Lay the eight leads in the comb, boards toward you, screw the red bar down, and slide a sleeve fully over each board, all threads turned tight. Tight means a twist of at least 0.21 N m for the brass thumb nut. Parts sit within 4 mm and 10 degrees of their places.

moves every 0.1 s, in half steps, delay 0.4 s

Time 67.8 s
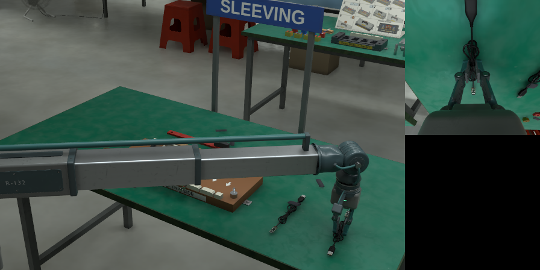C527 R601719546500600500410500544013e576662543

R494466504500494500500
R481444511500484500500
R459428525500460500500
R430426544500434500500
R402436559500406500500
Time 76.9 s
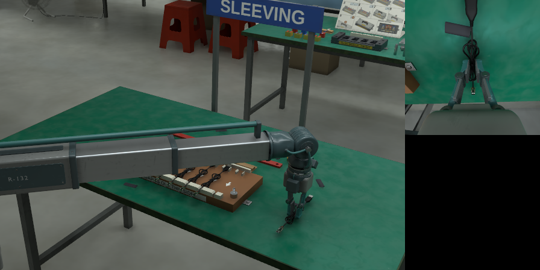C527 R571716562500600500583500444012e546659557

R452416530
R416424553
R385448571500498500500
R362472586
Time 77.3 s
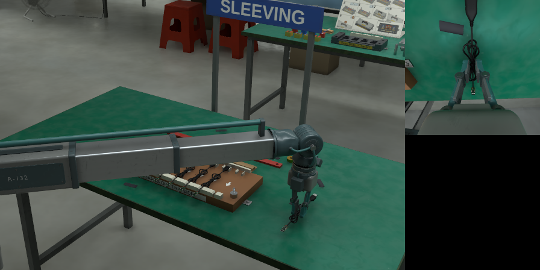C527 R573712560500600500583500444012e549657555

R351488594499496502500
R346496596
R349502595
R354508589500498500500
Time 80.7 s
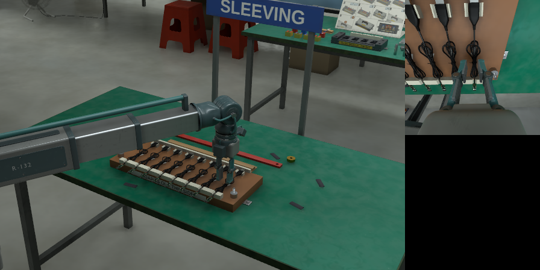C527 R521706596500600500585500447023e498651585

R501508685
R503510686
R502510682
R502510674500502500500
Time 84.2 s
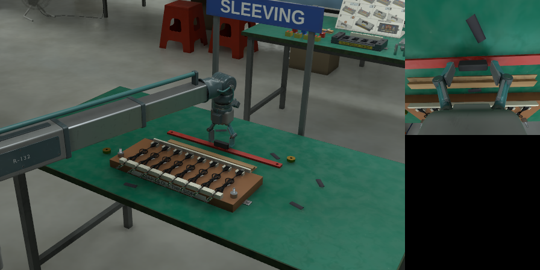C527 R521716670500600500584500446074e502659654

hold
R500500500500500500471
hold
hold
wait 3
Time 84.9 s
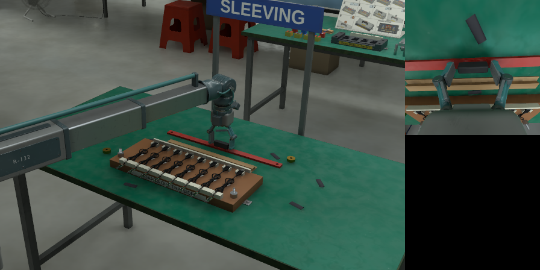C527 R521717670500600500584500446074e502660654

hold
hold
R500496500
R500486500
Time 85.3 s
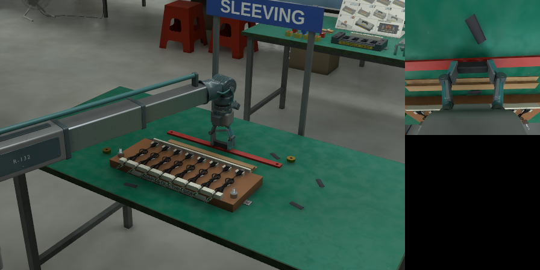C527 R521717670500600500584500446059e502660654

R495470493
R487452480
R470442456
R449438426
R428442396
R413448373
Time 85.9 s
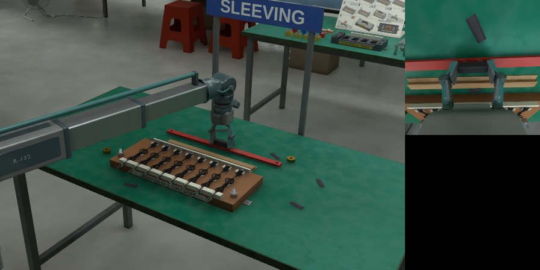C527 R520715670500600500584500446059e502659654

R405458362
R401466356
R399476355
R399484355
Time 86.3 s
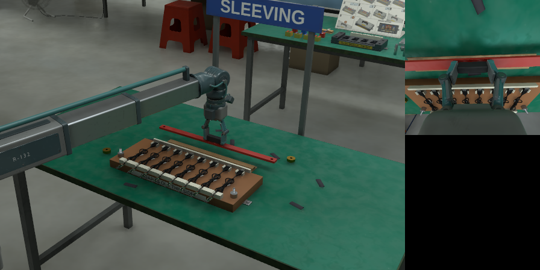C527 R513706658500600500584500446059e496651645

R404490360
R408494366
R421496388
R439498415499502502500
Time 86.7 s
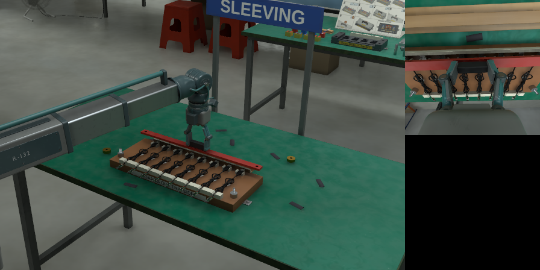C527 R497701636500600500584500446059e480646623

R462498446
R481500471
R493500488500500500500
hold
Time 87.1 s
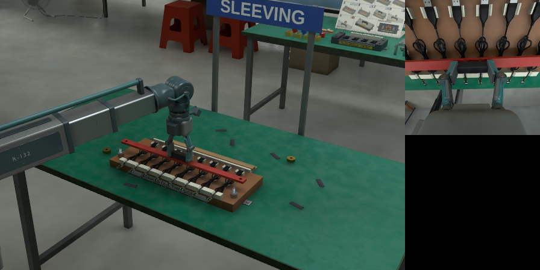C527 R484700616500600500584500446059e465646603

hold
R500498500
hold
hold
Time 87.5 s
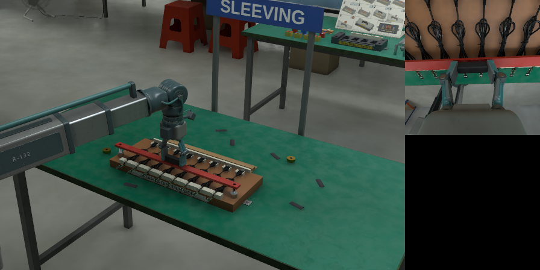C527 R480700610500600500584500445059e460646596

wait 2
R499502502
R499504502
R499510502
R500514500
R500518500
R500522500
R500522500
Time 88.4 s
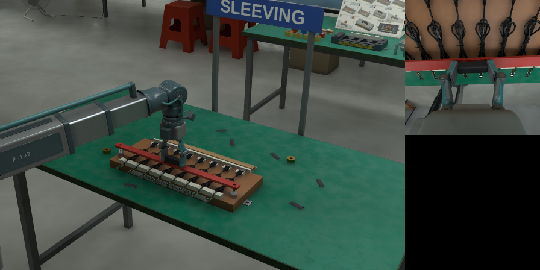C527 R480701611500600500584500445059e460646596

R500520500
R500514500
hold
hold
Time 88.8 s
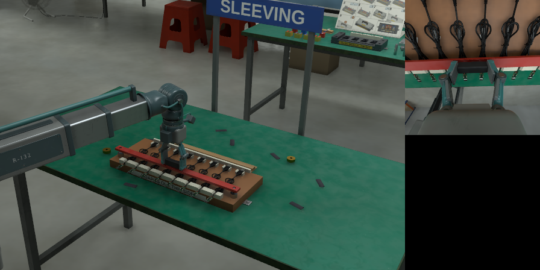C527 R480704611500600500584500445059e460648596

hold
R498502499500500500510
hold
hold
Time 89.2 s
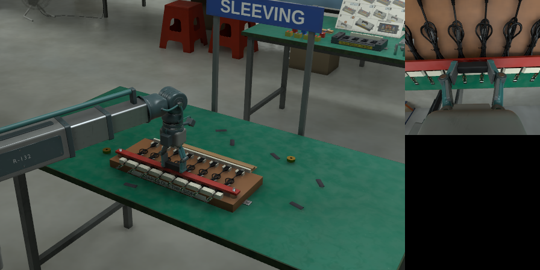C527 R480706611500600500584500445059e460651596

hold
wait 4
R500488500
R500468500
R509458504499494502500
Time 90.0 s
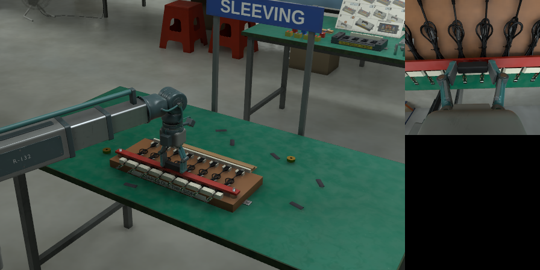C527 R480707611500600500584500445069e460651596

R524464510499484502500
R557478521496464503500
R593492532495440502500
R629502545492418503500
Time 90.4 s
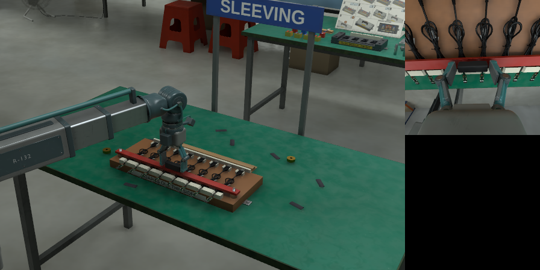C527 R480705611500600500584500445069e459650596

R655508556490402502500
R669512560488392501500
R674516563487388498500
R675518561488386497500
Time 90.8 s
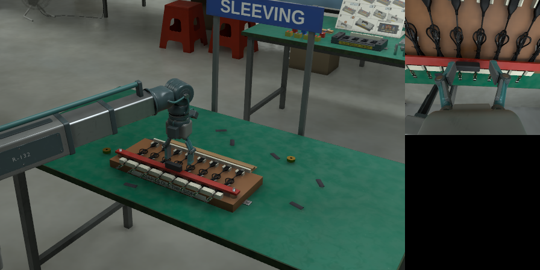C527 R486700613499600498591500459069e467646600

R677520562489386495500
R677522562490386493500
R676522564491384491500
R678522565492384489500
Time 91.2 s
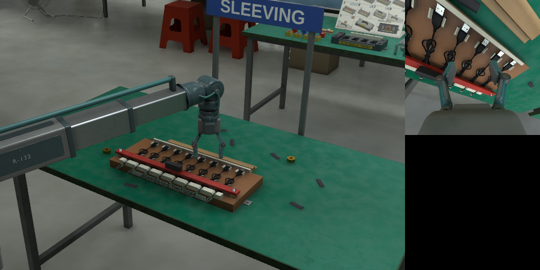C527 R511702622501600493599500513069e490647612

R678522565493384488500
R674522563495388487500
R666522561497394488500
R641518553499408488500
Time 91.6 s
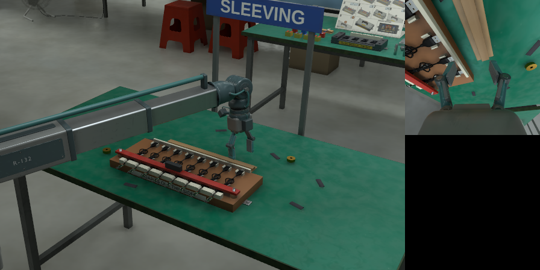C527 R539705632509599490573500568069e513650624

R608514539500428491500
R570508525501454494500
R536502513500474496500
hold
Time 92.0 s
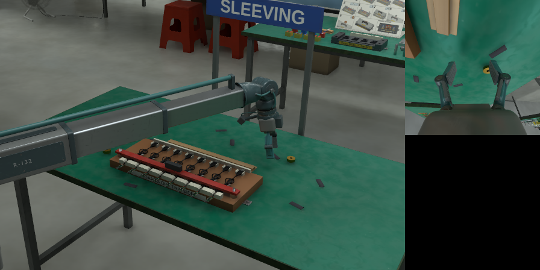C527 R566709642519598496521500598069e534654631

hold
R500500500
hold
hold
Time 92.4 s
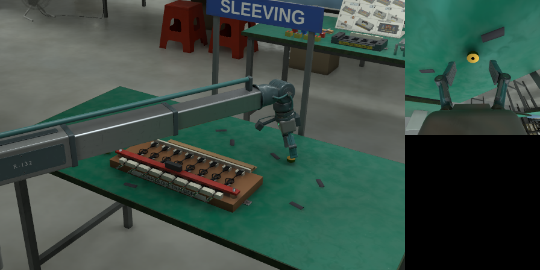C527 R581711648523597502489500599069e546656633

hold
R500508500500500500472
R498514499
R498520499
R498524499
R498532499
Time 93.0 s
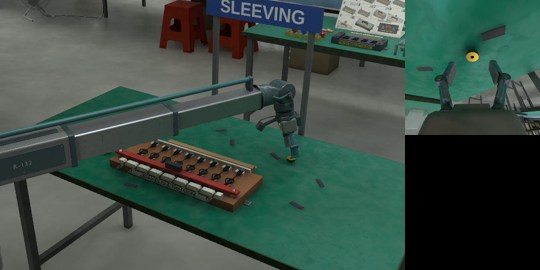C527 R581711648524597503487500599069e546656633

R498538499
R500532500
hold
hold
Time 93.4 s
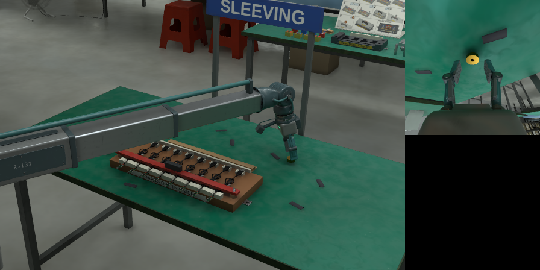C527 R581714648524597503487500599043e546658633

hold
hold
R499482502
R499468502
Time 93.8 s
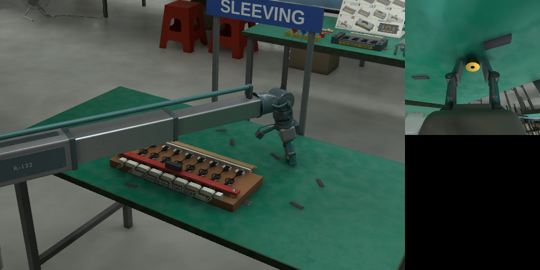C527 R581718648524597503487500599042e546662633

R500460500
R498468499
R500476500
R500480500
hold
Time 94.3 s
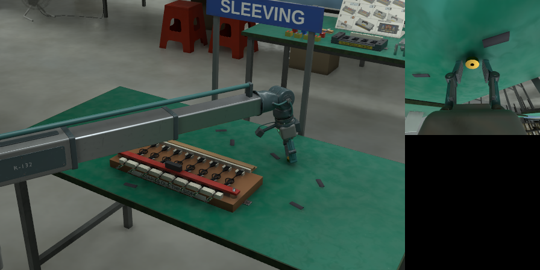C527 R581716648524597503487500599041e546661633

hold
hold
hold
hold
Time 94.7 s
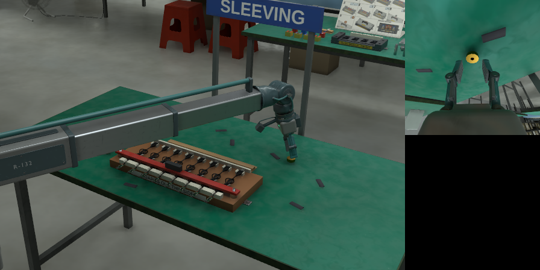C527 R581711648524597503487500599041e546657633

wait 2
R500506500
R500514500
R500520500
R500524500
R500532500
R500538500
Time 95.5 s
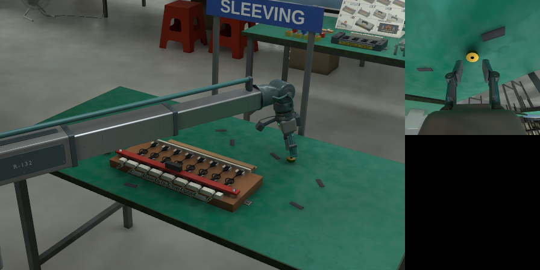C527 R581711648524597503487500599041e546656633

R500532500
hold
hold
hold
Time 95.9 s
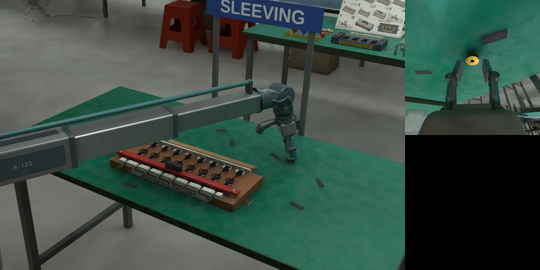C527 R581714648524597503487500599041e546659633

hold
R500500500500502500472
hold
hold
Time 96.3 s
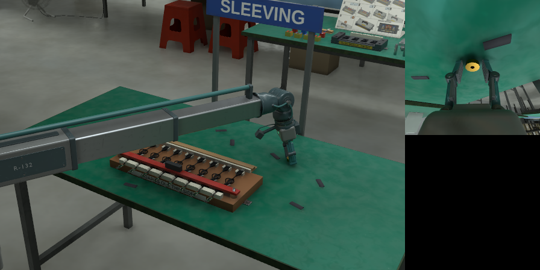C527 R581718648524597503487500599041e546663633

hold
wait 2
R500496500
R500488500
R495476493
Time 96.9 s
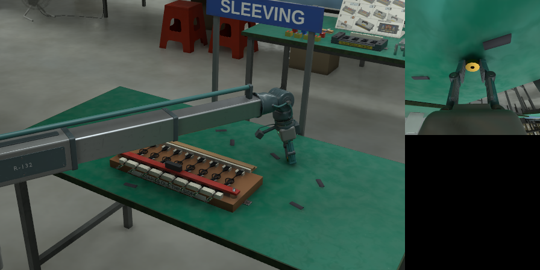C527 R581718648524597503488500599029e546663633

R485460481
R465450458
R441448429500502500500
R420450401500504500500
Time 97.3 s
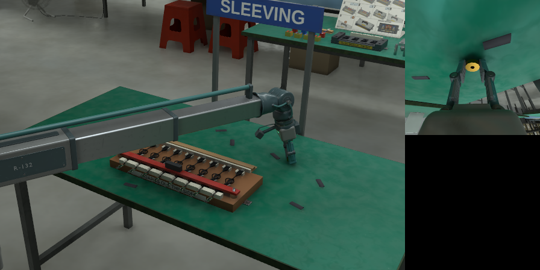C527 R581718648524597503488500599029e546662633

R405454380500506500500
R395460369500508500500
R391468364500508500500
R389476363500508500500
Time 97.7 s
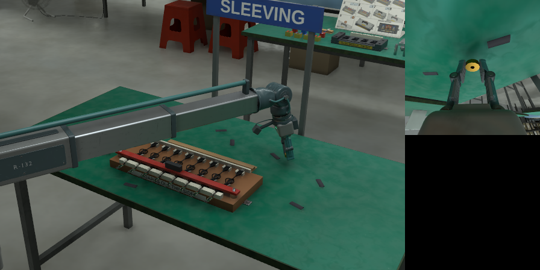C527 R577711643524597503488500599029e542656628

R389480363499506502500
R389486363499506502500
R389490363499506502500
R391496364500508500500
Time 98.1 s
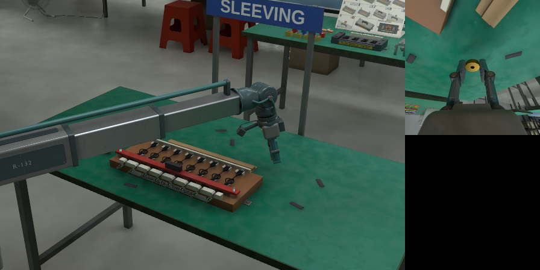C527 R561705623524597502492500600029e526650610

R395498373500508500500
R410500392
R433500418
R457500446499502502500
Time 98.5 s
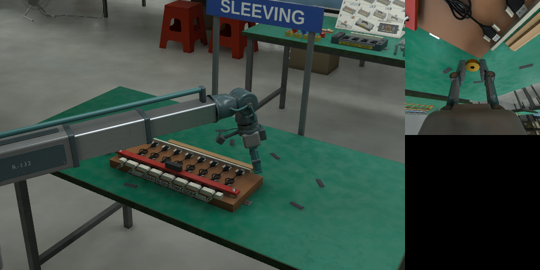C527 R544702601524597501495500600029e508648590

hold
hold
hold
hold
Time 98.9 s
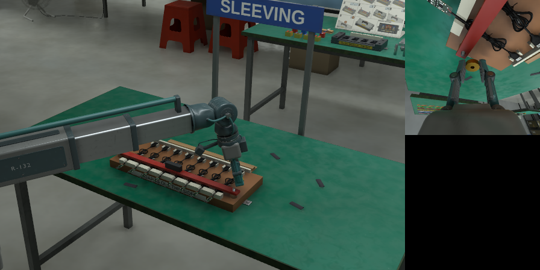C527 R529702583524597501498500600029e492648573

hold
hold
hold
hold
hold
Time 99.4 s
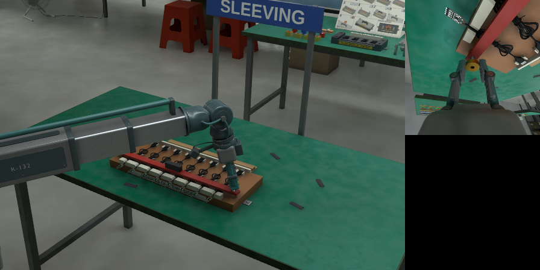C527 R527702580524597500499500600029e490648570

R500504500
R500510500
R500514500
R500516500
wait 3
R500502500
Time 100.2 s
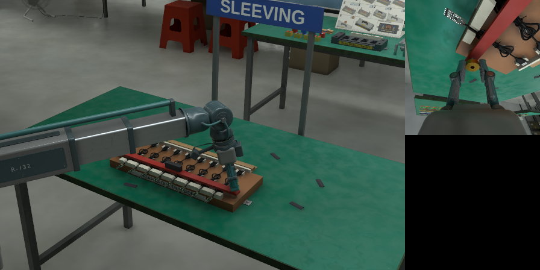C527 R527703580524597500499500600029e490649570

hold
R500502500500506500500
R500502500500514500500
R499500502500534500500
R499502502500558500500
R499502502500582500500
R501502503500598500500
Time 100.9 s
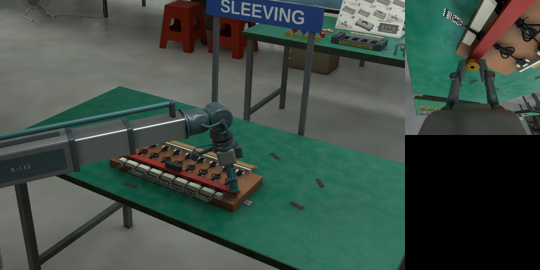C527 R527704580524597500499500600028e490650570

R501502503500610500500
R501502503500614500500
R501502503500616500500
R501502503500618500500
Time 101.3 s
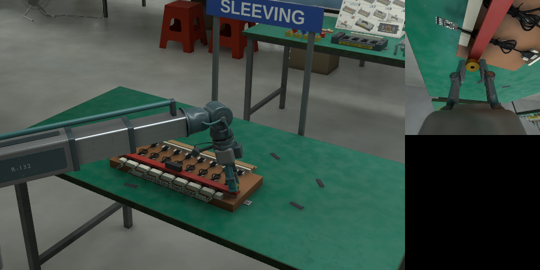C527 R527704580523597494525500597028e490650574

R502502501500618500500
R502502501500618500500
R502502501500614500500
R502502501500608500500
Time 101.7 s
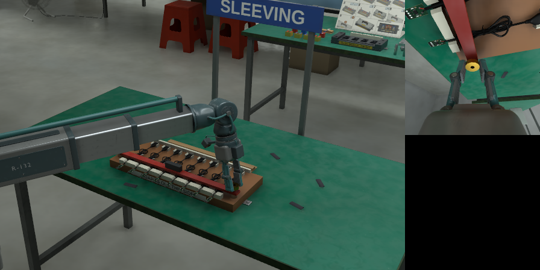C527 R527704580516597482575500566028e495650580

R502502501500592500500
R502502501500570500500
R502502501500544500500
R502502501500524500500
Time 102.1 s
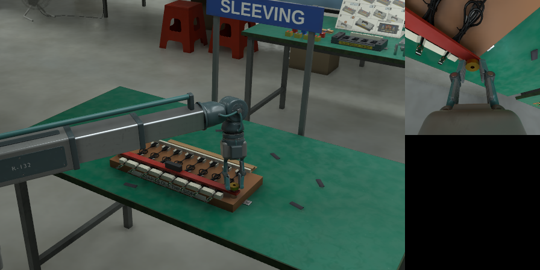C527 R527704580502597476600500509028e503650584

hold
hold
hold
hold
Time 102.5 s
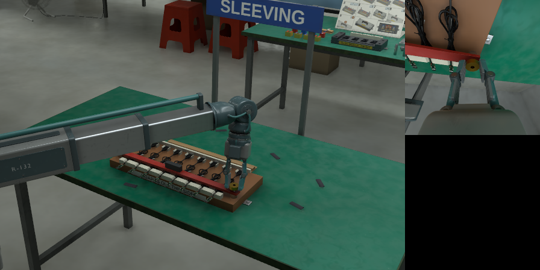C527 R527704580492597477594500467028e509650583

R500502500502488501510
R500502500503470499509
R500502500507436499500
R498500499512402499500
R498498499515378501500
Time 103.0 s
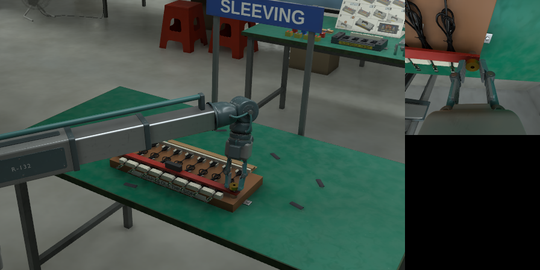C527 R527704580491597477593500462028e509650583

R498500499517368502500
R499500497516366503500
R499500497514364507500
R501500498513364511500
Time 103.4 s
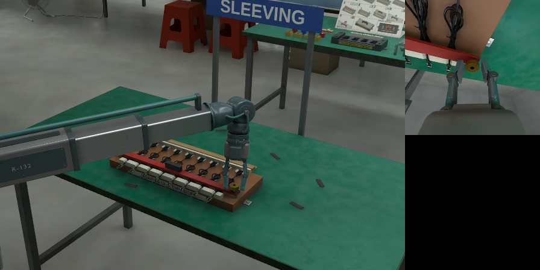C527 R527704580497598479599500488038e506650583

R500502500512362512500
R500502500508362515500
R501502498506370516500
R501500498503404512500
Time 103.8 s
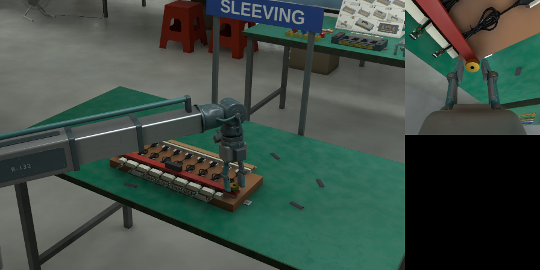C527 R527704580507599489583501556038e500649577

R502500501503444508500
R500500500
hold
hold
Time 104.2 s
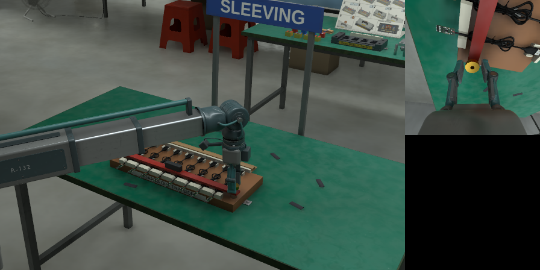C527 R527704580503600498524501597038e502649572

hold
R500500500500512500476
R500500500500530500500
R500500500500570500500
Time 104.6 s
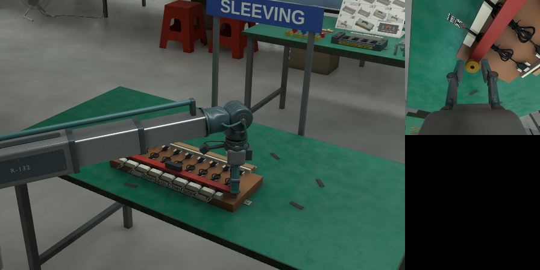C527 R527704580500600500499500600038e504649571

R500500500500610500500
R500500500500640500500
R500500500500654500500
R500500500500658500500
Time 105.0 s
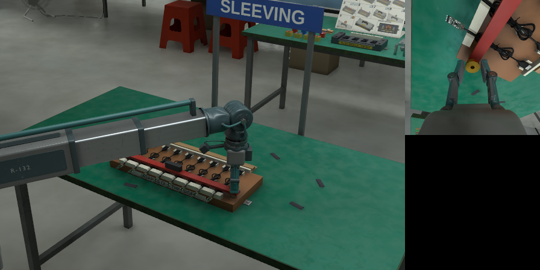C527 R527705580500600500508500600030e504649571

R500500500500660500500
R500500500500660500500
R500500500500662500500
R500500500500662500500
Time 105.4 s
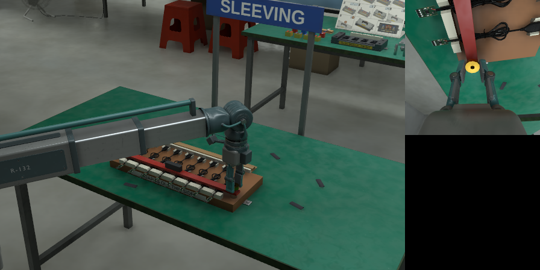C527 R527705580500600500572500570028e504649571

R500500500500660500500
R500500500500660500500
R500500500500660500500
R500500500500662500500
